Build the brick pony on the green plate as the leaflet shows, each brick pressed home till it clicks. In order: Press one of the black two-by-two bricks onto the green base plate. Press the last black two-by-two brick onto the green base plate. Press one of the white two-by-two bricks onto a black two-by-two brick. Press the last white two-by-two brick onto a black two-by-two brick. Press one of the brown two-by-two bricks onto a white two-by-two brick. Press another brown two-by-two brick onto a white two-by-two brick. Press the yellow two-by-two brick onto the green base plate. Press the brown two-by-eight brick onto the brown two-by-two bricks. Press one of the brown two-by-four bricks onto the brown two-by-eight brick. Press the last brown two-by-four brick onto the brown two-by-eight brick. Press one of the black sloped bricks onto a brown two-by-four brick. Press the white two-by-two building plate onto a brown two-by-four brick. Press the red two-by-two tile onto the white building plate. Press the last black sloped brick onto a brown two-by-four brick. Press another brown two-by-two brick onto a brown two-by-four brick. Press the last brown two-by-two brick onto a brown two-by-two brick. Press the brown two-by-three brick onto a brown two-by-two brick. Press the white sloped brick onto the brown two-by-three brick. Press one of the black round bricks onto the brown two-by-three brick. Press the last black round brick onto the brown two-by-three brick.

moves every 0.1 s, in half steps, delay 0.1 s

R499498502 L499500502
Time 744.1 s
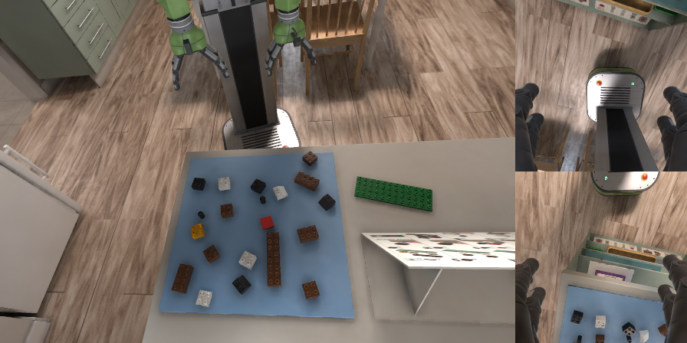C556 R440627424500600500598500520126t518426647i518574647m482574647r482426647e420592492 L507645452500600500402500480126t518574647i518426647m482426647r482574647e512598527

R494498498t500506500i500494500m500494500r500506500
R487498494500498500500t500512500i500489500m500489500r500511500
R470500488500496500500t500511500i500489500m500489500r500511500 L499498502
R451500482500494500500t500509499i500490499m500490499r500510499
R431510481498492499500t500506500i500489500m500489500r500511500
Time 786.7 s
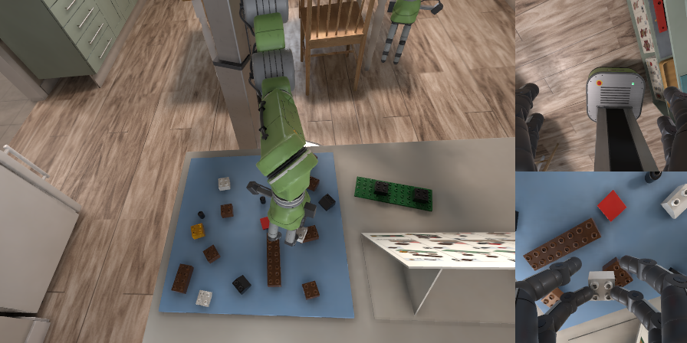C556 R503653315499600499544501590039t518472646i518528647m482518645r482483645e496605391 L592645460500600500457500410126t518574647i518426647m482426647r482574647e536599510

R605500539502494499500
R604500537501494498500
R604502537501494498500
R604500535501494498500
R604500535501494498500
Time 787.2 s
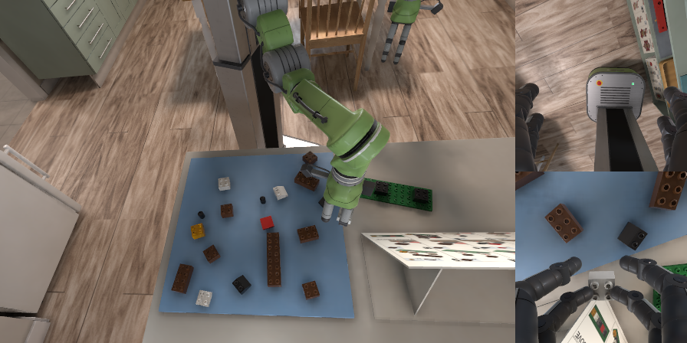C556 R531653324499600500539500592039t518472646i518528647m482518645r482483645e504606394 L592645460500600500457500410126t518574647i518426647m482426647r482574647e535599510

R605500533501494498500
R604502535501496498500
R604504535499496498500
R601504534499494498500
R595504532501494498500
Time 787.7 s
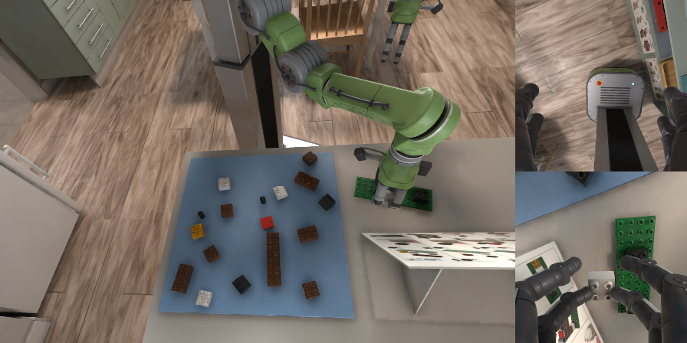C556 R560654333499600499534501594039t518472646i518528647m482518645r482483645e515606393 L592645460500600500457500410126t518574647i518426647m482426647r482574647e535599510

R579504528501496498500
R563506521
R539506515
R522504510499498498500
hold
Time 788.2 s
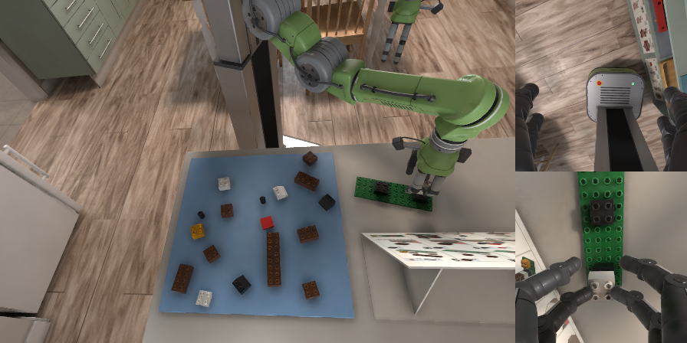C556 R577656339499600500532501595039t518472646i518528647m482518645r482483645e522605392 L592645460500600500457500410126t518574647i518426647m482426647r482574647e535599510

R501498502
hold
hold
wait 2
R498498499
hold
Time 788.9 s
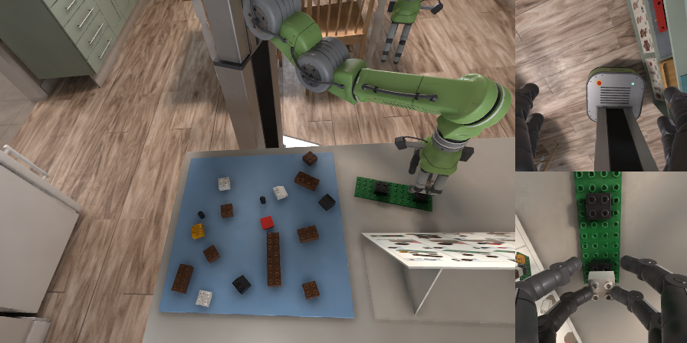C556 R578657339500600499531501595039t518472646i518528647m482518645r482483645e522606392 L592645460500600500457500410126t518574647i518426647m482426647r482574647e535599510

R498498501
hold
R498498501
hold
R499504502
R499514502
R499518502
